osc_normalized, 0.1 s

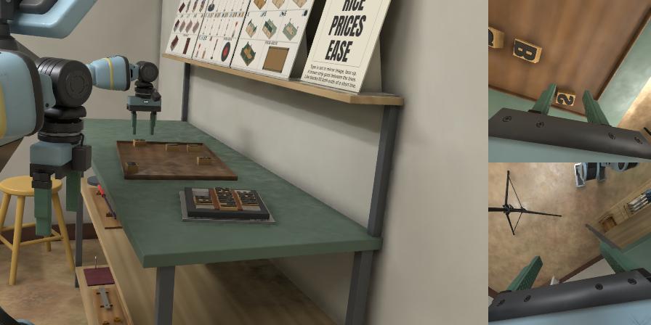R 380 -305 118, 0 0 -100, 0 100 0, 110. L 266 783 67, -1 0 -100, -89 -45 1, 52. Base. Camera 686 -1119 410, -3 98 -22, 100 5 8

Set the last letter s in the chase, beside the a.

[0.000, 0.000, 0.000, 0.000, 0.000, 0.000, -1.00, -0.025, 0.051, -0.023, 0.000, 0.000, 0.000, 0.06, 0.000, 0.000, 0.000]
